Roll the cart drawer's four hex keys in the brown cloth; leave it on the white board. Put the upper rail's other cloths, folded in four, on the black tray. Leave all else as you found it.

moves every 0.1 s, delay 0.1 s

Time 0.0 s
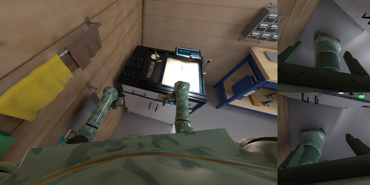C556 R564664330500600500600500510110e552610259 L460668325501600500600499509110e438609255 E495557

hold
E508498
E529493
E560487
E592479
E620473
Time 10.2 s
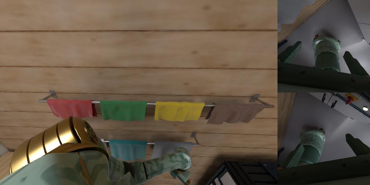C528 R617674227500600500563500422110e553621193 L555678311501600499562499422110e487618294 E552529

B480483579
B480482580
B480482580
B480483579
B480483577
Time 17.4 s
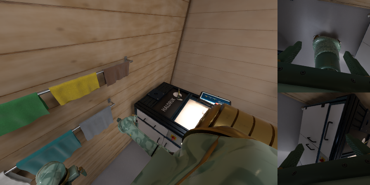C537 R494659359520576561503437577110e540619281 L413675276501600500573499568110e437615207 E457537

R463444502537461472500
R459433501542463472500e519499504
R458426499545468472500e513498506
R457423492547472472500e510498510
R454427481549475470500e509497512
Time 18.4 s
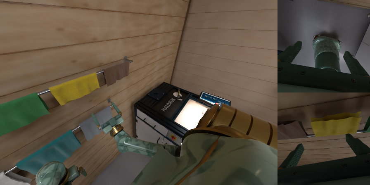C537 R446597339433456560428518433110e553617288 L413675276501600501573499568110e437615208 E457537

R470537449557490458500e509494518
R480552463557494458500e509493518
R491561480557497458500e509493518
R503564500557501459500
R513558520558504462500
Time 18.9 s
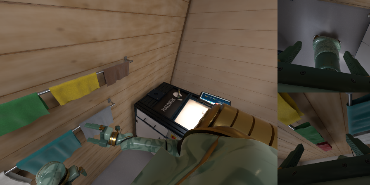C537 R432619315401492512492600499110e557614296 L413675276500600501573499568110e437615208 E457537

R520546534558506465500e508492517
R524531545557509469500e507491516
R528513552556512473500e506492514
R529494553556513477500e507493512
R529477549555513481500e506493511
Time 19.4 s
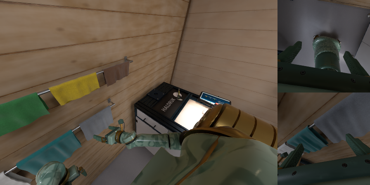C537 R444641335414528542550533580110e561610303 L413675276501600501573499568110e437615207 E457537

R528464540553514485500e506493510
R525454530551514489500e505494508
R522447518548512493500e504495507
R520445506546511496500e505495506
R519447495543510498500e504495506
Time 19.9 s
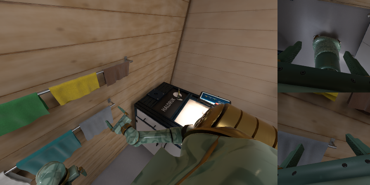C537 R458620355432488572565443551110e565606309 L413675276501600501573499568110e437615207 E457537

R518450487540509501500e503495506
R516455481536507503500
R514462476532505503500
R513468474529504504500
R511475475525503504500
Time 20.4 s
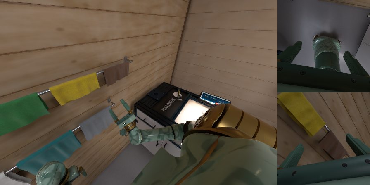C537 R468594347442439555568427490110e568603312 L413675276501600501573499568110e437615207 E457537

R510481478520502504500
R508485481516502504500
R506490485512501503500
R504494490508500502500
R502497495504500501500
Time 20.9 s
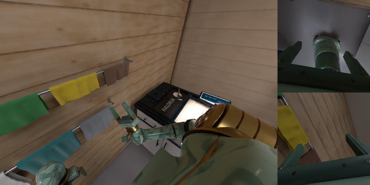C537 R473584335449420531571440462110e569602314 L413675276500600501573499568110e437615208 E457537

R501499498
hold
hold
hold
L499500499500500501500
L497501498499501503500
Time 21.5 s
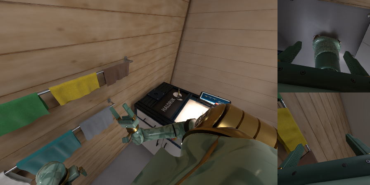C537 R473583334449419528571442460110e569602314 L413675276500600501573499568110e437615208 E457537

L494501495497501505500
L491502493495502509500e503501501
L487502491494503513500e506501501
L484500490493503516500e506501500
L481497489492504519500e505501500
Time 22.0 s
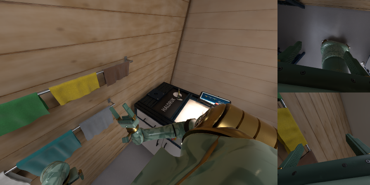C537 R473583334449419528571442460110e569602314 L409676273487599494574514565110e438615207 E457537

L479493489491505522500e506502499
L477487490491506525500e506502499
L477481492490507527500e507502499
L479474496490507530500e508501500
L481466500491508532500e509501500
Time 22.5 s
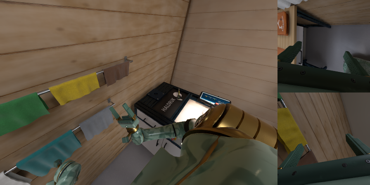C537 R473583334449419528571442460110e569602314 L395669268441578481563559550110e441616207 E457537

L485459505492510534500e509501499
L492452510493511535500e508501498
L499446515495511535500e508501499
L505442520496512535500e507501500
L511439525497513535500e504500501
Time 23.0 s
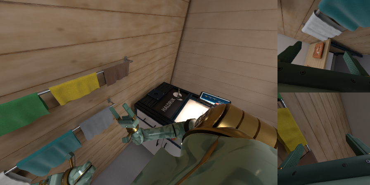C537 R473583334449419528571442460110e569602314 L390644273404524490520592533110e446617207 E457537

L518437528497514535500e502500502
L525438528497514534500e502499503
L531441526498513533500e501499503
L537446523499512531500e500499503
L541453519499510529500e500500503
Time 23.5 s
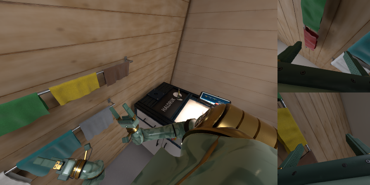C537 R473583334449419528571442460110e569602314 L403611287408463514468590530110e448617208 E457537

L543459516499509527500e501500502
L542465513499508525500e500500502
L539472509500507522500e499499502
L535478506500506518500e499499501
L529483504500505515500e500499501
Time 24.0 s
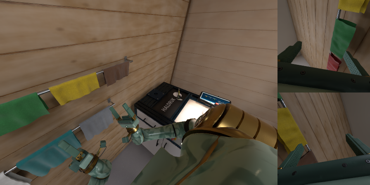C537 R473583334449419528571442460110e569602314 L425591294437427526437568536110e448616210 E457537

L522488503500503512500e500500501
L515493502500502508500
L507497501
hold
L500499499
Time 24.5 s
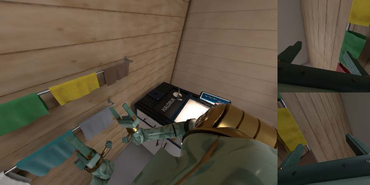C537 R473583334449419528571442460110e569602314 L434587295449419528429558539110e448616210 E457537

hold
hold
R500501500 L500501500
R500506500e500508498 L500506500e500506501
R500512499e500516497 L500513500e499514500
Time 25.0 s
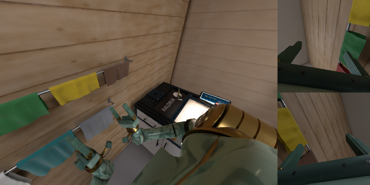C537 R473584334449419528571442460110e569602314 L434587295449419528429558539110e448616210 E457537

R500519500e500521498 L500519500e499519500
R500524500e499523497 L500523500e500520501
R500525500e498524497 L500525500e500520501
R500522500e499522498 L500522500e500520501
R500519499e500521499 L500520499e499520500
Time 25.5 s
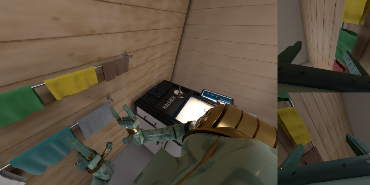C537 R474585333449419528571442460110e569602312 L435589295449419528429558539110e449615210 E457537

R500518499e500520500 L500519499e499520500
R500519500e500520500 L500519500e499520500
R500520500e500521499 L500519500e499520500
R500520500e500521499 L500520500e499521500
R500519499e500521500 L500520500e499521500
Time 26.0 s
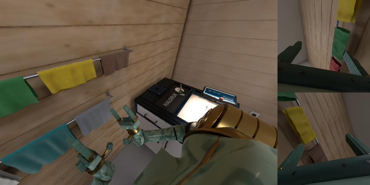C537 R474585333449419528571442460110e569604311 L435589294449419528429558539110e449616209 E457537

R500519499e500521500 L500519499e499521500
R500516500e501519501 L500515499e497521499
R501509500e502515502 L500509500e497517499
L500503500
hold
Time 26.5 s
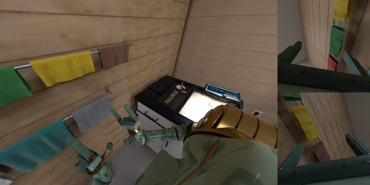C537 R475583331449419528571442460110e571603310 L436587293449419528429558539110e449616208 E457537

hold
hold
hold
hold
B504496497
B509491493
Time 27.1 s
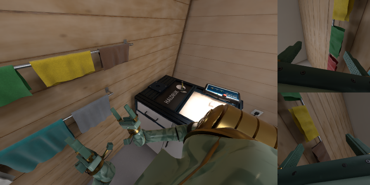C536 R475583332449419528571442460110e571603310 L436587293449419528429558539110e449617208 E457537

R500501503 B514487489
B519482485
B523478481
B526474478
B528472476
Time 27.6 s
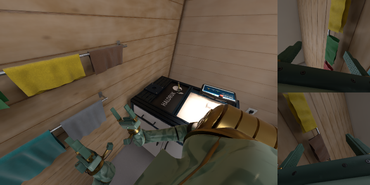C536 R475583332449419528571442460110e571603309 L436587293449419528429558539110e449617206 E457537

B530470475
B531469474
B531469474
B530471476
B528473478
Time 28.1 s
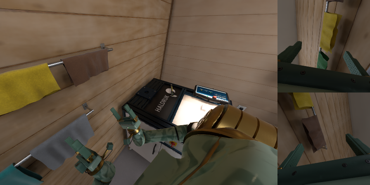C537 R475583331449419528571442460110e571603310 L436587293449419528429558539110e449617208 E457537

B524476480
B520480483
B516484486
B511489491
B506495495
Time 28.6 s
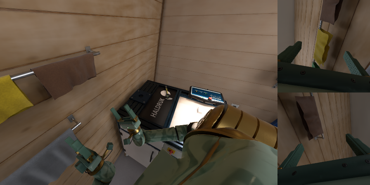C537 R475583331449419528571442460110e571603310 L436587293449419528429558539110e449617208 E457537

hold
hold
hold
hold
hold
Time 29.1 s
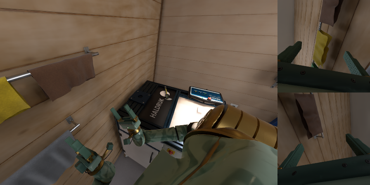C537 R475583332449419528571442460110e571603310 L436587293449419528429558539110e449617208 E457537

hold
hold
E510496
E535487
E567476
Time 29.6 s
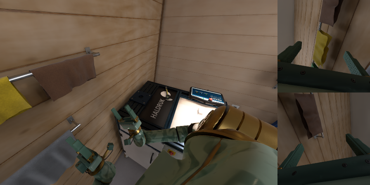C536 R478583332450419529570442459110e573604308 L437587295450419530430558541110e448617209 E458537

E592467
E600464
E588468
E558479
hold
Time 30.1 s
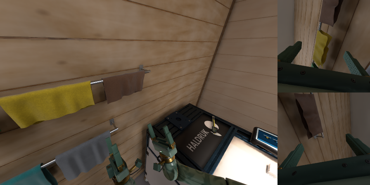C526 R526587330468419549545442432110e601607266 L473591315468419549455558568110e445621233 E485527

hold
hold
hold
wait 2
R497496511500500500490 L503497509500500500490
R493493523500500500480 L505495518500500500480
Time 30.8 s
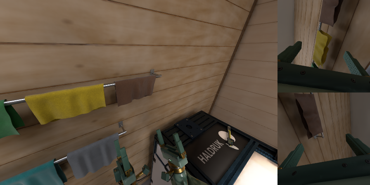C525 R533588328471419551540442429110e603608260 L479591316472419551460558571110e446621237 E489526

R492493529 L506495521
R493493526500500500500 L505496520500500500500
R496495515 L503497511e502495514
L501498503e494496511
R499499502500500500490 L500499502500500500490e493496510
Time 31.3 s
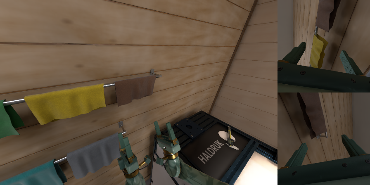C525 R529584340472418550540443429090e598608267 L482589325471418550460558571090e450618245 E489526

R496497512 L503497509e499494515
R493494523500500500490 L505496517500500500490e506491518
R492492528 L506495521e511490517
R493493524 L506495519
R496496513 L504496510e504493512
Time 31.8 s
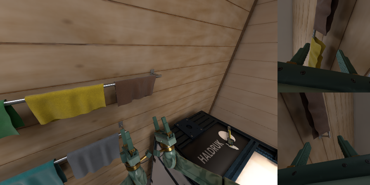C525 R527582349472418550540443429070e593608273 L484587331471418550459557571070e451614253 E489526

R499498503 Le496495509
R499499502500500500490 L500500502500500500490
R497496512 L502497509e502492513
R495494520 L505496515
R496496515 L503497511
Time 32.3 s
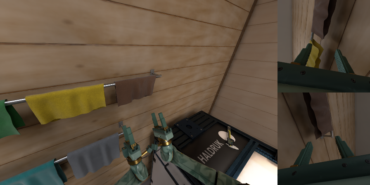C525 R525580355472418549541443429060e590608278 L485586336471418550460557571060e452610260 E489526

hold
L500499499
hold
hold
hold
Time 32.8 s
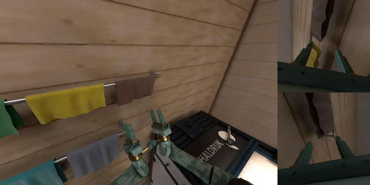C525 R524579359472418550541443429060e588607280 L486585339471418550459557571060e454608262 E489526

R499498500500499500495 L499499500500500501495
R498492503501499501500 L497492501501500501500
R498486507502500501491 L495484504502500501495
R498483510503501501500 L493482505503500502500
R497483510503500502495 L493482505503500502494
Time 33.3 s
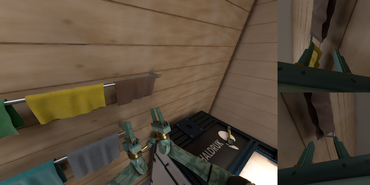C525 R524576360472417548542444428049e587606282 L485582340472417549459556572050e452608263 E489526

R497483509503500502500 L493481505503500501500
R497483509503500501495 L493481505503500501495
R497483509502500501500 L494482504503500502500
R498483509502500502495 L493482505503500502495
R498483509502500502500 L493482505503500502500
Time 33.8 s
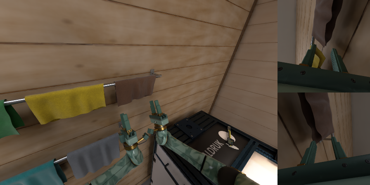C525 R522568365475414544543449425039e583603288 L482573343475414544457551575039e446605267 E489526

R497484509502500501500 L494483504
R498490506 L496489502501500501500
R500497501501500500500
hold
hold
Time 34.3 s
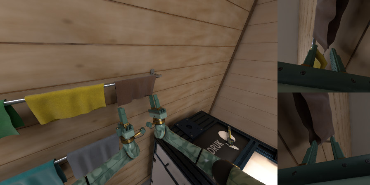C525 R521561370476412541544453423034e580601292 L479565345477412541456547576034e442603270 E489526

R499497501 L500498501
R499495502 L499496502
R499494503 L499494502
R499494503 L499494502
R499492502 L499493502
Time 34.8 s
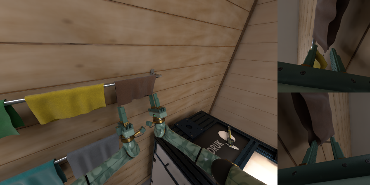C525 R521559371476412540544453423034e580600293 L478564346477412541456547576034e442602270 E489526

R498491501 L499491502
R498490501 L499490502
R499489502 L498491502
R499490502 L498491502
R499491501 L499491501
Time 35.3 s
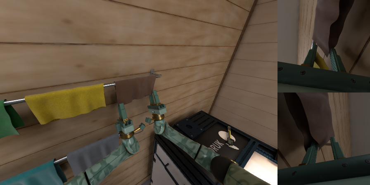C525 R520554372477412540544453423034e580599294 L478559347477412541456547577034e441601272 E489526

R499494500 L499495501
hold
hold
L500499499
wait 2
R500499500500500500491 L500500499500500500491
